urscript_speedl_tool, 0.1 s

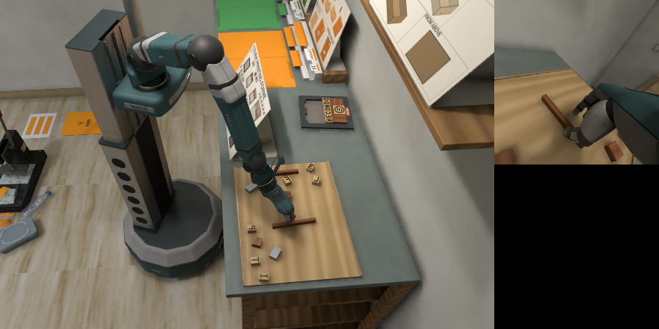R 141 1101 689, 22 97 12, 49 0 -87, 17, tips 14 25 124, 15 71 128, 7 43 74. Base. Camera 1172, 0 77 63, 100 0 0

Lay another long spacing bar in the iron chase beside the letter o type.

speedl(in_tool([0.011, 0.034, 0.025, -0.33, 0.87, 0.78]), a=5)
rq_move(213)
set_thumb([0.000, 0.000, 0.000])
set_index([0.000, 0.000, 0.000])
set_middle([0.000, 0.000, 0.000])
set_base([0.000, 0.000, 0.00])
